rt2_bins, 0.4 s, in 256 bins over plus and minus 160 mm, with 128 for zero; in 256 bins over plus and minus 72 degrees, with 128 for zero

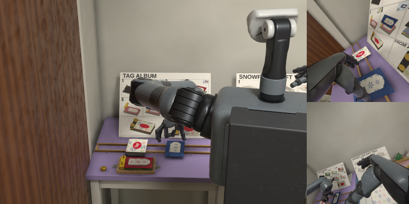R 490 -92 1213, 12 85 -50, 99 -15 -1, 96, tips 17 -13 122, 29 106 123, 6 107 125, -18 107 121. L 575 371 869, 6 3 -100, 26 -97 -1, 88, tips 17 6 124, 28 -99 125, 6 -99 124, -13 -40 67. Base. Camera -1015 39 1787, 88 23 -42, 25 -97 -1

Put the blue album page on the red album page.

0 128 128 128 128 128 128 0 128 128 128 128 128 128 128 128 128 128 128 128 137 119 108 126 134 118 22 128 128 128 128 128 128 128 128 128 128 128 128 128 128 128
